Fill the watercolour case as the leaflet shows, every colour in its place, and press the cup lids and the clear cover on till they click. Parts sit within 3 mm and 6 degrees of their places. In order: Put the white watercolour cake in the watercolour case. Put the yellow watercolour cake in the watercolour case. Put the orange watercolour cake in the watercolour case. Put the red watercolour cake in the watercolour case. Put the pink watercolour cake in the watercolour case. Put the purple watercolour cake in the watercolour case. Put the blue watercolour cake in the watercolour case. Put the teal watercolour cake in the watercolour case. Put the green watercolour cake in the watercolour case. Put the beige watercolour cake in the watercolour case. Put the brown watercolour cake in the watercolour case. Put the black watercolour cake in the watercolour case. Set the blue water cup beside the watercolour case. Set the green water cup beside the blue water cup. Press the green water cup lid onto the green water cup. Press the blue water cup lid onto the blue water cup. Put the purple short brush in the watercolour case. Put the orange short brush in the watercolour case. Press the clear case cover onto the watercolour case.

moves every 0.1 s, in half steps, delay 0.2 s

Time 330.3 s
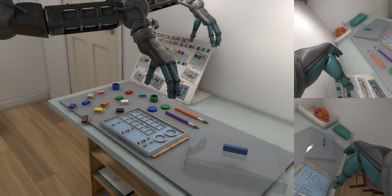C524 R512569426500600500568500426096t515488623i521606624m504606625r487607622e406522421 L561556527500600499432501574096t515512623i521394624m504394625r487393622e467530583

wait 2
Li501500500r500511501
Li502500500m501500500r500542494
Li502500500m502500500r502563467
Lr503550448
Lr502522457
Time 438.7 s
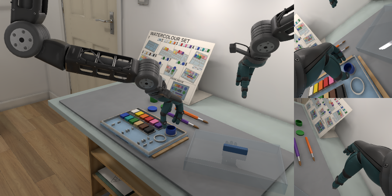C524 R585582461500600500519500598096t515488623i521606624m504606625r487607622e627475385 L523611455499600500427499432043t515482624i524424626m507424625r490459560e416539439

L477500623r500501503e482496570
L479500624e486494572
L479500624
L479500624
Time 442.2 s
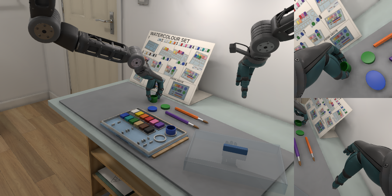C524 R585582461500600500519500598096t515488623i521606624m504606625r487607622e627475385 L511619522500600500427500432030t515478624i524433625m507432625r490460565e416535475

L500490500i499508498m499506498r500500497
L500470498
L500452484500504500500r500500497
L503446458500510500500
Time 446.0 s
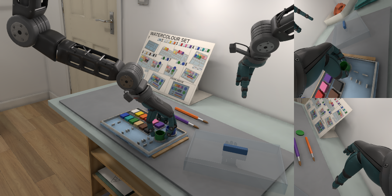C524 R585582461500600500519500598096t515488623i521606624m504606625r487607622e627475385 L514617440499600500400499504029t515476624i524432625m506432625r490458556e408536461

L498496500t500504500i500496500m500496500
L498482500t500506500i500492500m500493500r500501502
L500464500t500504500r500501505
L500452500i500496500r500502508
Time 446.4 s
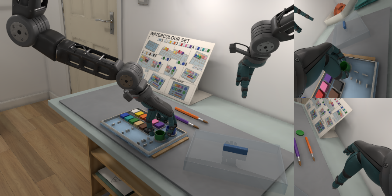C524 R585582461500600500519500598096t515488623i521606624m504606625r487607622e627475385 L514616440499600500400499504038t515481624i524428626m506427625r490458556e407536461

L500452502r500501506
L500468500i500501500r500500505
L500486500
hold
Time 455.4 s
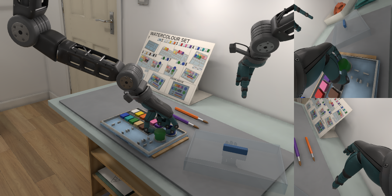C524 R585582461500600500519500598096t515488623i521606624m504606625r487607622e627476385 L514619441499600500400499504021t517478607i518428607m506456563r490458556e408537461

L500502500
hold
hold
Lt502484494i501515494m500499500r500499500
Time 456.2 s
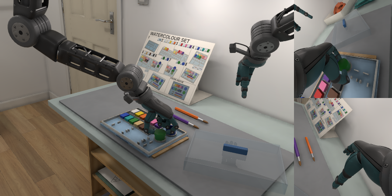C524 R585582461500600500519500598096t515488623i521606624m504606625r487607622e627475385 L514619441500600500400500504022t518479606i517428607m506455563r490457556e409537461

L498516500
hold
L498510500
hold
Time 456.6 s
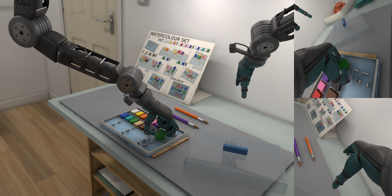C524 R585582461500600500519500598096t515488623i521606624m504606625r487607622e627476385 L514621441500600500400500504021t518478605i517429606m506455563r490457556e409537461

hold
L496506500t501489498i502511498
L496504500t500496500i500504500
L496502500t500501500i500499500
Lt499503500i500498500
Lt498505500i500497499
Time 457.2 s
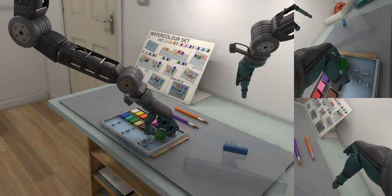C524 R585582461500600500519500598096t515488623i521606624m504606625r487607622e627476385 L514620441500600500400500504021t518478605i517428607m506455563r490457556e409537461

L498498500t498506502i499495501m500501505r500502504
L500480506t499505502i499495501m500502507r500503506
L500464516500502500500i499497501m500502508r500503507e491490526
L497464546500504500500t500501500m500500506r500501505e491484552
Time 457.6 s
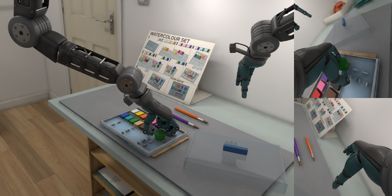C524 R585582461500600500519500598096t515488623i521606624m504606625r487607622e627475385 L514620441499600500400499504029t516483607i516423607m506456566r490458558e408537461

L492474578500508500500r500500504
L491486608500512500500m500499502
L491494622500516500500
L491500628500516502500m500500501
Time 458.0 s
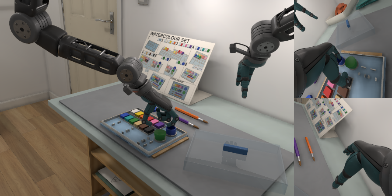C524 R585582461500600500519500598096t515488623i521606624m504606625r487607622e627475385 L513614455500600500400500509031t516485607i516421607m506456573r490460566e407532474

L489500628500518502500
L489500626500518500500
L489502624498518500500
L489512612498514500500
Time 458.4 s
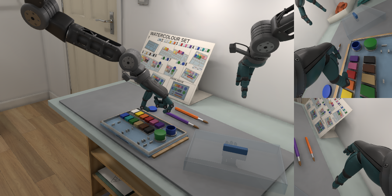C524 R585582461500600500519500598096t515488623i521606624m504606625r487607622e627475385 L511613477499600501402499520031t516485607i516421607m506457574r490460566e410521495

L492520598498510500500
L495534562500506500500
L499540532500504500500
L500530504e522506499
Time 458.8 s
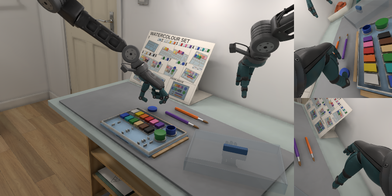C524 R585582461500600500519500598096t515488623i521606624m504606625r487607622e627476385 L509617500500600501404499529031t516485607i516421607m506457574r490460566e418511508

L500512500
hold
hold
hold
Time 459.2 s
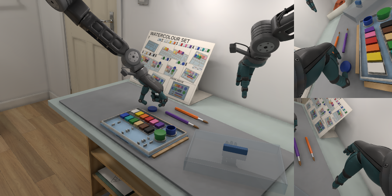C524 R585582461500600500519500598096t515488623i521606624m504606625r487607622e627475385 L509621501500600500404499529031t516485607i516421607m506457574r490460566e421512508

hold
L500512498
L500522496
L500524496
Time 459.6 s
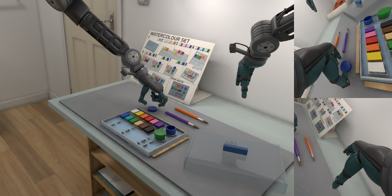C524 R585582461500600500519500598096t515488623i521606624m504606625r487607622e627475385 L509622501499600500404499529031t516485607i516421607m506457574r490460566e421513508

L500518498
L500512502
L502508500
hold
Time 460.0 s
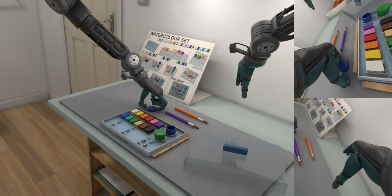C524 R585582461500600500519500598096t515488623i521606624m504606625r487607622e627475385 L509625500499600500404499529031t516485607i516421607m506457574r490460566e423515506

hold
Lt500495499i500505500
hold
Li501505500
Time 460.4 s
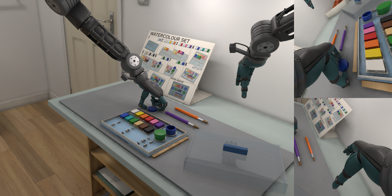C524 R585582461500600500519500598096t515488623i521606624m504606625r487607622e627475385 L509626500499600500404499529030t516484607i516422607m506457574r490460566e423515505

L498500500t501496500i501505500
Li501505500
Lt500501500i500501500
Lt500496499i501505498m500500498r500500499
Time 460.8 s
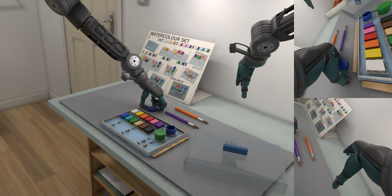C524 R585582461500600500519500598096t515488623i521606624m504606625r487607622e627475385 L509626500499600500404499529023t517479607i517427608m506457574r490460566e423516505

Lt500489497i501511496m500500497r500500497
Lt501485496i502514495m500500497
Li502513495m500500497r500500497
L500496500t502483495i503515495m500500497r500500497
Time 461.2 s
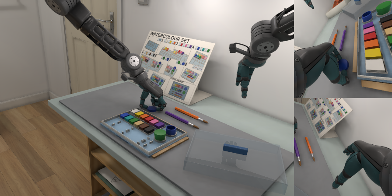C524 R585582461500600500519500598096t515488623i521606624m504606625r487607622e627475385 L509626500499600500404499529022t516479606i517429607m506456571r490460563e423516505

L500480500m500500497
L502460496m500500497r500500497
L507444478t501484494m500500497
L513440450m500500497r500499497
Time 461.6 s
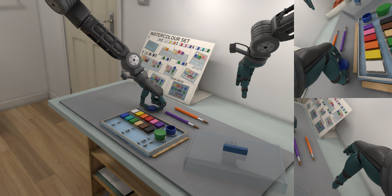C524 R585582461500600500519500598096t515488623i521606624m504606625r487607622e627475385 L509622500500600500404499529021t517479607i518429608m506456568r490460560e421513507

L524456415
L533478391m500499497r500499498
L539494377
L539498377
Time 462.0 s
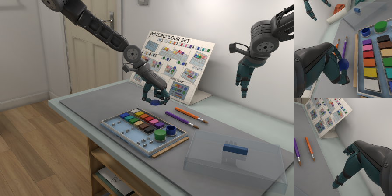C524 R585582461500600500519500598096t515488623i521606624m504606625r487607622e627475385 L513613485499600500404499529021t517478607i518428608m506456564r490459557e417515504

L537500385i502516493r500498499
L533500395
L528502409
L522506423
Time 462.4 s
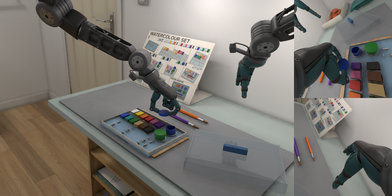C524 R585582461500600500519500598096t515488623i521606624m504606625r487607622e627475385 L521613460499600500404499529022t517478607i518428608m506455563r490457556e420527491

L515514446
L509518468e516514482
L504514486
hold
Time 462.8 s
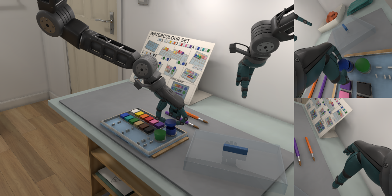C524 R585582461500600500519500598096t515488623i521606624m504606625r487607622e627476385 L524616450499600500404499529022t517478607i518428608m506455563r490457556e423532484

hold
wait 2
L500506502
L500510502
L500512500
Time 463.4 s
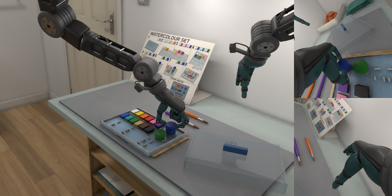C524 R585582461500600500519500598096t515488623i521606624m504606625r487607622e627475385 L524616450499600500404499530022t517478607i518428608m506455563r490457556e424532484

L500508500
L500508500
hold
hold
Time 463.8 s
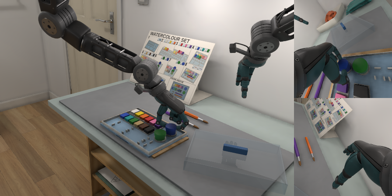C524 R585582461500600500519500598096t515488623i521606624m504606625r487607622e627475385 L524619450499600500404499530022t517478607i518428608m506455563r490457556e424533483

hold
hold
L500508500
L500514500
L498516500
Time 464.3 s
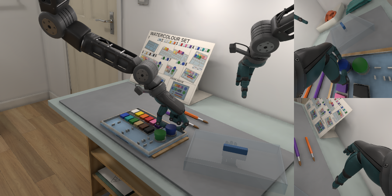C524 R585582461500600500519500598096t515488623i521606624m504606625r487607622e627475385 L524619450499600500404499530022t516479607i518429607m506455563r490457556e425533483

L498518500t502484495i501515495
L498518500
hold
hold
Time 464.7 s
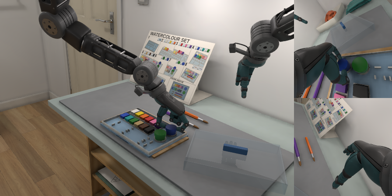C524 R585582461500600500519500598096t515488623i521606624m504606625r487607622e627476385 L524620450500600500404500530021t517478606i517429607m506455563r490457556e425533483

hold
hold
Rm500499500
Ri498500500m500485500r500492501
Ri496500500m500453485r500462496
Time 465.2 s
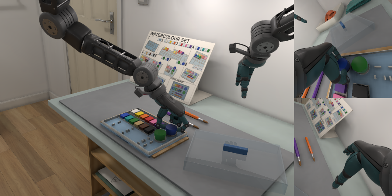C524 R585582461500600500519500598096t515488623i521606624m504606625r487607622e627476385 L525621450500600500404500530021t517478605i517429606m506455563r490457556e425533483

Ri495500500m501445465r502437471
Rm502460454r502448450
Ri498500500m502483465r503474455
Rr501496474
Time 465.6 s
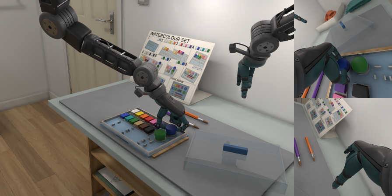C524 R585582461500600500519500598072t515488623i516604624m505546584r489541583e627476385 L525621450500600500404500530021t517478605i517429606m506455563r490457556e425533483

hold
Rr500501495
R498500500t500511501i500489501 L496508500t500492498i501508498
R492500502r500500499 L496504500t499500500i500501500
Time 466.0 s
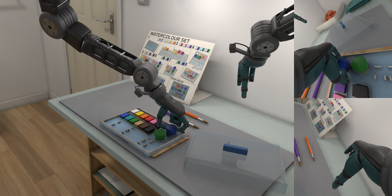C524 R585582461500600500519500598072t515488623i515605624m506543575r490540567e627476385 L525621450500600500404500530021t517478605i517429606m506455563r490457556e425533483

R488500504500502500500t500513500i500487499 L496502500t500502500i500498500
R486500506t500510496i500487489 Lt498504501i499497500
R486500506500504500500t500512490i500485483 Lt498506502i499495500m500501503r500501502
R482500508t501512484i501489486 L498500500t499507503i499495501m500500506r500502506
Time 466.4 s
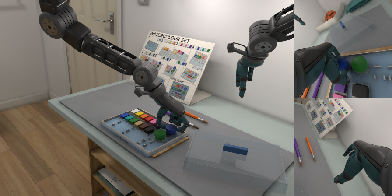C524 R583582462500600500520500598043t515505622i515584619m506543575r490540566e627477385 L524621450499600500404499530025t516481606i516426607m506455563r490457556e425533483

R480500508500504500500t501510486i501490493 L500486500t500503501m500500506r500503507
R478500507500504500500t501511492i501490498 L500468500m500500506r500502506
R478500507500504500500t501510497i501494499 L500444502500498500500m500501505r500501504
R476500509500504500500i501495500 L500422502500492500500m500501504r500500503
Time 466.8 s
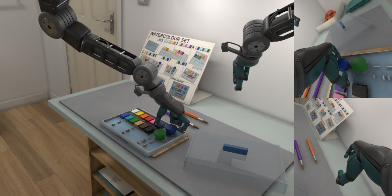C524 R579582463500600500523500597021t517520607i517570608m506543575r490540566e626481386 L524617450499600500404499529031t516485607i516421608m506456571r490460563e424532483

R476500509500504500500t499500499i500498499 L500402500500486500500
R474500509500506500500t500505498i502490496m500500498r500500498 L500390500500478502500
R472500509500506500500t500501500i500499500m500501500r500501500 L488388506500474502500e460494493
R472500511500506500500t501502501r500500501 L470398519500470500500e446488495
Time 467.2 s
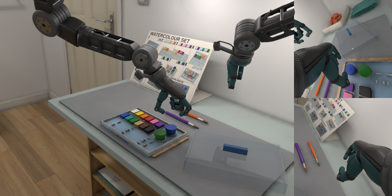C524 R574582465500600500525500597015t517524606i518565606m506543574r490540566e625487386 L524600450499600500402499521031t516485607i516421608m506457574r490460566e417531483

R470500511500506500500t500503500i500499501m500501500r500500501 L441426535500468500500e424480492
R468500511500506500500t501511496i502489495m500500497r500500497 L417460546500466500500e404470486
R466500511500508500500t500501500i500501500m500499500r500499500 L403488554500464500500e394460481
R466500513500508500500t500497501i499505502r500500501 L399500556502464500500e394452479
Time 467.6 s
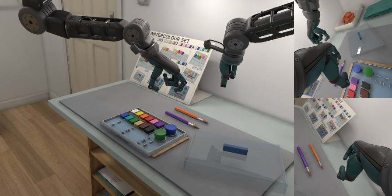C524 R568582467500600500530500595003t518533604i519558604m506544572r490540564e622493388 L511583457499600500400499496031t516485607i516421608m506457574r490460566e403528482

R466502513500508500500m500500502 L401502556500462500500
R468500513500508498500 L403502556500462500500
R466500511500508498500 L401502556500462500500
R466500513500510500500 L401502556502462500500
